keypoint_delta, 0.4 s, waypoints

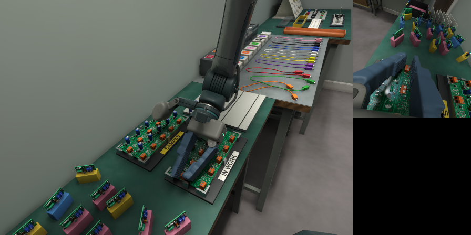R -29 383 302, -49 53 -69, -82 -1 57, 14. Base. Camera 424, -5 59 81, 100 9 0

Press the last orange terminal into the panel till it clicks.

R511487504 B500500500
